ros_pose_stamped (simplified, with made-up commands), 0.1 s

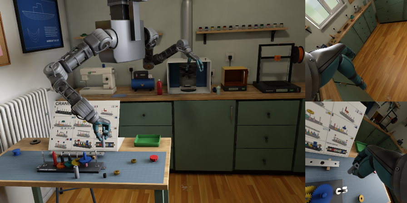R 256 -505 142, 0 0 -100, -1 100 0, 12, tips 15 35 123, 24 63 125, 7 61 124, -10 42 56. L 303 439 354, 0 0 -100, -100 0 0, 96, tips 15 12 123, 21 -106 124, 4 -106 125, -13 -107 122. Base. Camera 1159 -1285 660, -57 77 -28, 81 58 -5
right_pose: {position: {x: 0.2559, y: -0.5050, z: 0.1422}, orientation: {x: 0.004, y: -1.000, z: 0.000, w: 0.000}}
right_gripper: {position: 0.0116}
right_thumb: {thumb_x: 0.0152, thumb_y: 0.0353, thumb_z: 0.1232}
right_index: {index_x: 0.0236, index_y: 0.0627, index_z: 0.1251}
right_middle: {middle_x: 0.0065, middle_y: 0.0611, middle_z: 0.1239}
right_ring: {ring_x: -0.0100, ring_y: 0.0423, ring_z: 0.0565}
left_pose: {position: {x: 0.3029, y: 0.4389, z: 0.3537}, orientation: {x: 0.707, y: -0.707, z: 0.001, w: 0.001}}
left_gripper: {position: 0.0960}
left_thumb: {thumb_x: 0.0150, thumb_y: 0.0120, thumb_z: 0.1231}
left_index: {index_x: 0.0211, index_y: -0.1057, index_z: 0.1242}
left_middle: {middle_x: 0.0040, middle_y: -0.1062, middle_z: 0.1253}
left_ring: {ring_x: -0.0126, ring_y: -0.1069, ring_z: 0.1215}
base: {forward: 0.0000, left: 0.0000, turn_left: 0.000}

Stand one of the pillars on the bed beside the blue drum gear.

right_pose: {position: {x: 0.2646, y: -0.5452, z: 0.1642}, orientation: {x: 0.004, y: -1.000, z: 0.001, w: 0.001}}
right_gripper: {position: 0.0000}
right_thumb: {thumb_x: 0.0171, thumb_y: 0.0488, thumb_z: 0.1185}
right_index: {index_x: 0.0224, index_y: 0.0552, index_z: 0.1229}
right_middle: {middle_x: 0.0062, middle_y: 0.0555, middle_z: 0.1215}
right_ring: {ring_x: -0.0100, ring_y: 0.0423, ring_z: 0.0564}
left_pose: {position: {x: 0.3029, y: 0.4388, z: 0.3538}, orientation: {x: 0.707, y: -0.707, z: 0.000, w: 0.000}}
